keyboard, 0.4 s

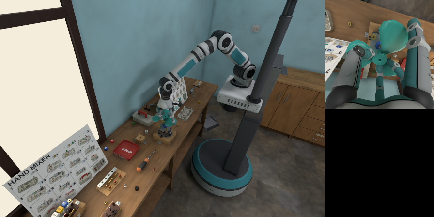R 29 759 923, 0 100 0, -95 0 -33, 32, tips 0 -24 146, 93 -30 144, 14 20 146, -14 20 146, -90 -30 145. Base. Camera 958, 1 60 80, 100 -2 0

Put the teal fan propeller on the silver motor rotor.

> f6 s1 x15 little 1 1 0
